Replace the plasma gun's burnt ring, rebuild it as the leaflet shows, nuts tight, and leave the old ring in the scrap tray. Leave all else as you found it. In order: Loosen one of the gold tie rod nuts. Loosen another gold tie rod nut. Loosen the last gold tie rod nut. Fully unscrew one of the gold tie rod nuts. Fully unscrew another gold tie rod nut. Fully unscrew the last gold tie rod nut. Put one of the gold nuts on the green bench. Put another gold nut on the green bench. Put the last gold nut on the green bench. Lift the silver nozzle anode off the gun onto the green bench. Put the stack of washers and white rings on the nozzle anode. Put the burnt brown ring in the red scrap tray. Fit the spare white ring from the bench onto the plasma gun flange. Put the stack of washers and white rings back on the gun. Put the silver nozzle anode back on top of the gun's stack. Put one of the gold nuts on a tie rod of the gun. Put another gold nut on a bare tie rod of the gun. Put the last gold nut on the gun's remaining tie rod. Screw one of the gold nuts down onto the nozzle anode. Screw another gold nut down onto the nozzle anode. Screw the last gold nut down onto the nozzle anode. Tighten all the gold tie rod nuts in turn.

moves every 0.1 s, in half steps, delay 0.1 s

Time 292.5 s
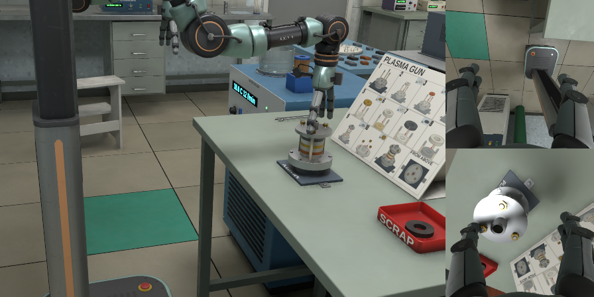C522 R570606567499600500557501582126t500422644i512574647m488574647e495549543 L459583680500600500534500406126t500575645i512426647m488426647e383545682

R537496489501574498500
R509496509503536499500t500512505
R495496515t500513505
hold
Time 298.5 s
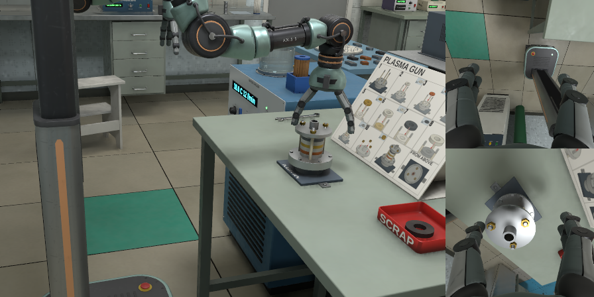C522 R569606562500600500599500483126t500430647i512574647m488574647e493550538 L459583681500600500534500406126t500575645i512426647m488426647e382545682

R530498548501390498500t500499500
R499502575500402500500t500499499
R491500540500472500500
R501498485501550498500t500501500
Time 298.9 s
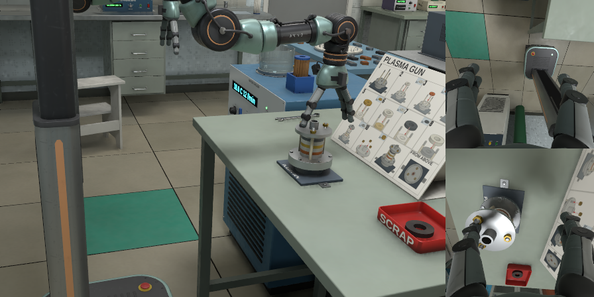C522 R574606572499600499587501549126t500423645i512574647m488574647e498547547 L460583680499600500534500406126t500575645i512426647m488426647e383545681

R501496461501588498500
R497496456501598498500t500504502
R495498455501600498500
R492498456501600498500t500505502
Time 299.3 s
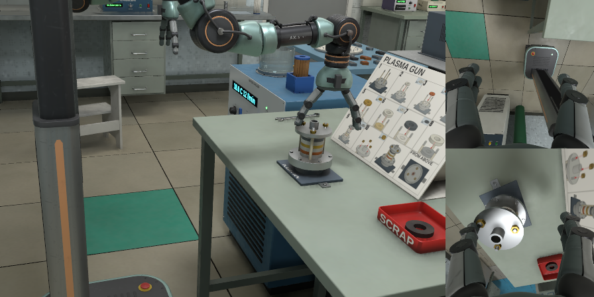C522 R574606564499600500600501494126t500422644i512574647m488574647e498547542 L459583680500600500534500406126t500575645i512426647m488426647e382545682

R487498458501598498500t500506503
R484498456500598500500t500507503
R475498455500600500500t500508503
R467498453498598499500t500508503
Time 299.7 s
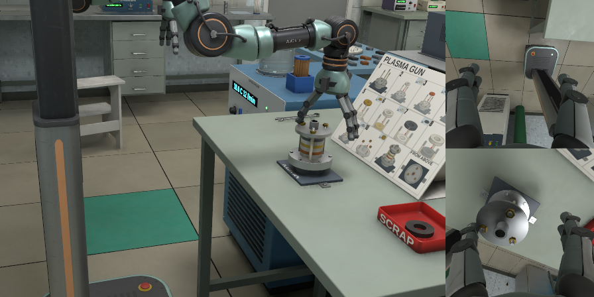C522 R570606555499600501566501425126t500423645i512574647m488574647e494549532 L459583681500600500534500406126t500575645i512426647m488426647e382545682

R458498455498596499500t500508503
R460498463500582500500
R507500486500514500500t500509504
R560500509498440499500t500509504
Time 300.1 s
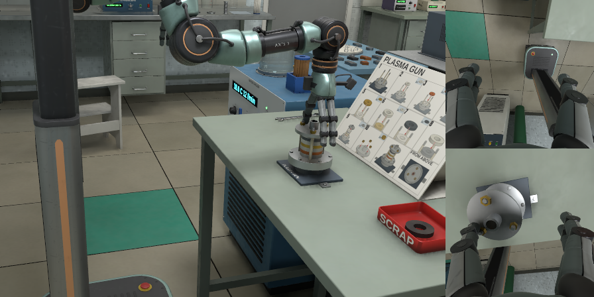C522 R564606549500600501521501402126t500423645i512574647m488574647e488551525 L459583681500600500534500406126t500575645i512426647m488426647e382545682

R553498551498402499500t500508503
R515500588498392499500
R481502571498386499500t500502500
R461502521498392499500t500499499
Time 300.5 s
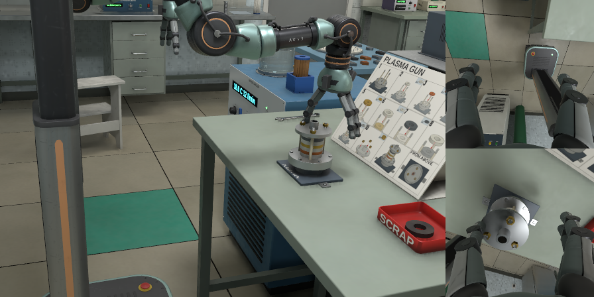C522 R572605562499600501586501448126t500432648i512574647m488574647e495549538 L460583680499600500534500406126t500575645i512426647m488426647e383545681

R465500494499424497500t500497499
R485498490501468498500t500496499
Rt500495498
Rt500496499
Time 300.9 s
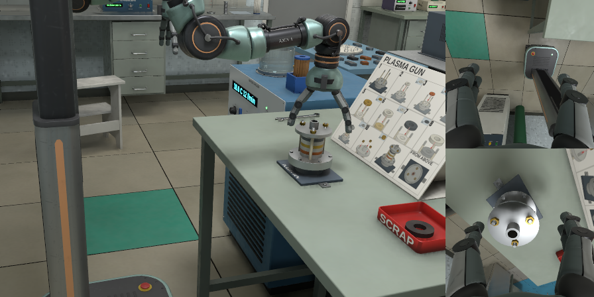C522 R567605561500600501598500480126t500428647i512574647m488574647e492551537 L459583680500600500534500406126t500575645i512426647m488426647e382545682

Rt500497499
hold
R496496500
R496496500
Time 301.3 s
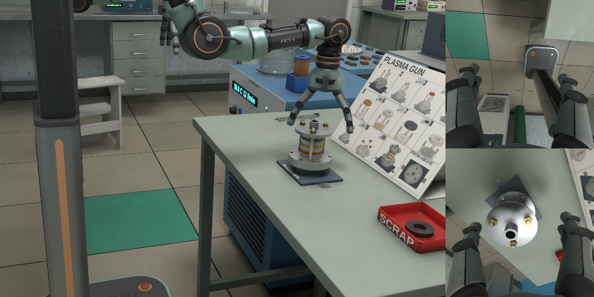C522 R568606562500600501598500480126t500425646i512574647m488574647e492551537 L459583680500600500534500406126t500575645i512426647m488426647e382545682

hold
hold
hold
R528498507500456500500
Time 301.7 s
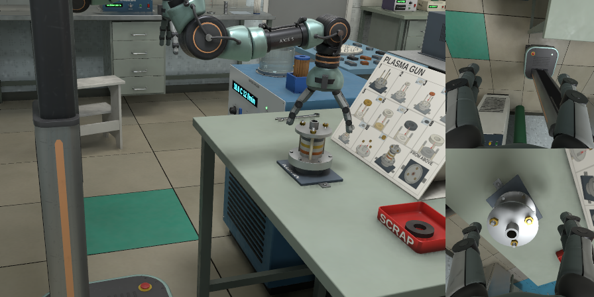C522 R568605562500600501598500480126t500425646i512574647m488574647e492551537 L459583680500600500534500406126t500575645i512426647m488426647e382545682

R552498517500410500500
R534498550500392500500
R498500577500398500500
R487498545501464498500
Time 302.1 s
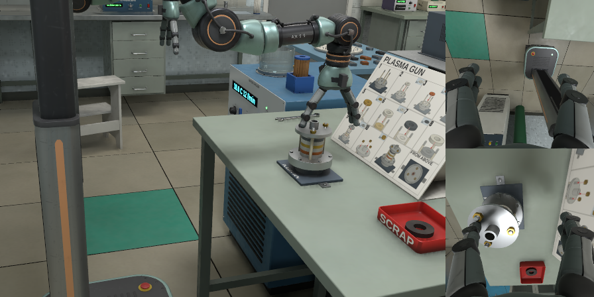C522 R574606571499600500588501548126t500424645i512574647m488574647e499546547 L460583680499600500534500406126t500575645i512426647m488426647e382545681

R498496490501542498500
R502496459501586498500t500504501
R503498453501598498500t500505502
R498500454500598500500t500505502
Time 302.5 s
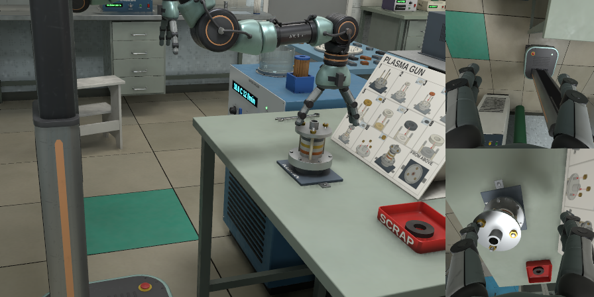C522 R574605565500600500600500504126t500422644i512574647m488574647e498547542 L459583680500600500534500406126t500575645i512426647m488426647e382545682

R492498456500598500500t500506502
R488498456501596498500t500507503
R483498454501598498500
R475498455498596499500t500508503
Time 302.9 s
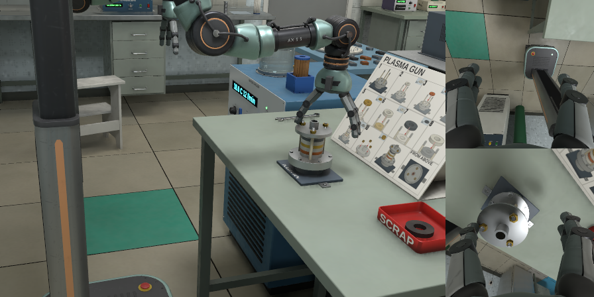C522 R572606558500600501584501446126t500422644i512574647m488574647e496548536 L459583681500600500534500406126t500575645i512426647m488426647e382545681

R469498454498596499500
R459500456500598500500t500507503
R459500462500588500500t500508503
R502500483498522499500
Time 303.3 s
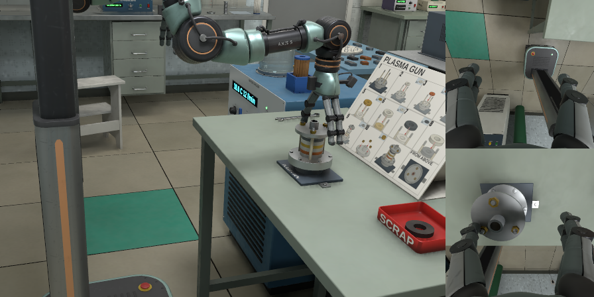C522 R564605550500600501523501403126t500423645i512574647m488574647e488551525 L459583681500600500534500406126t500575645i512426647m488426647e382545682

R557500506498446499500
R558500546499406502500t500507503
R522498587500390500500t500504502
R482500574498388499500t500501501
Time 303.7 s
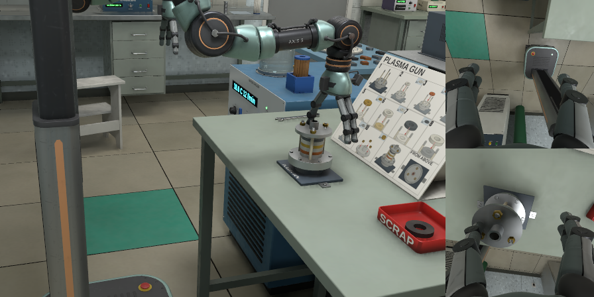C522 R573605559499600501572502431126t500431648i512574647m488574647e497548536 L460583680499600500534500406126t500575645i512426647m488426647e383545681

R463500526499390497500t500498500
R489498499499392497500t500497499
R532498502501394498500t500496498
R539498535500392500500t500496498
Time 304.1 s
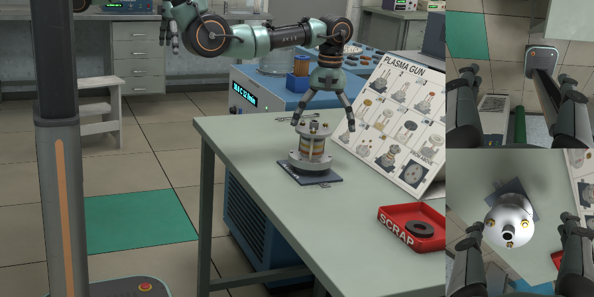C522 R572605563500600500600500505126t500427647i512574647m488574647e496548540 L458583680500600500534500406126t500575645i512426647m488426647e382545682

R510500574500388500500
R493500559500442500500t500498499
R496498505501522498500
R499496466501578498500t500502501
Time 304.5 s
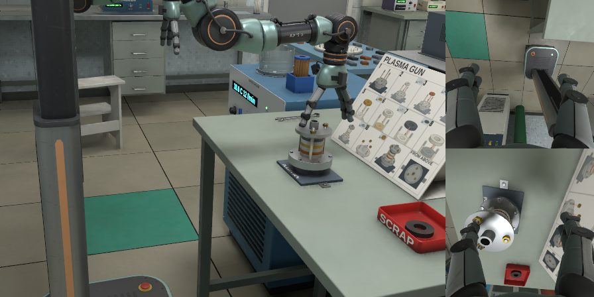C522 R574606571499600500591501543126t500421644i512574647m488574647e498547546 L460583681499600500534500406126t500575645i512426647m488426647e383545682

R500496455501596498500t500504502
R498498454501598498500t500505502
R494498453500600500500t500506502
R489498454500598500500t500506502
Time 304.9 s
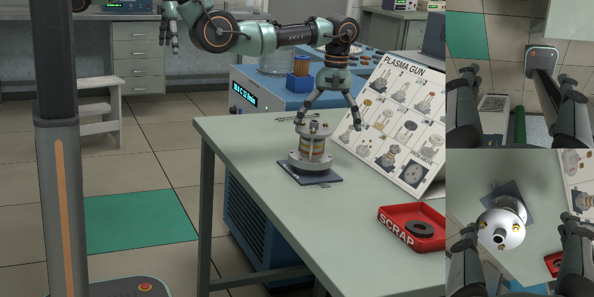C522 R573605563500600500599500483126t500422644i512574647m488574647e498547541 L459583680500600500534500406126t500575645i512426647m488426647e382545682

R484498455501596498500t500506503
R477498451500598500500t500506503
R468498451500598500500t500506503
R460500454498596499500t500507503
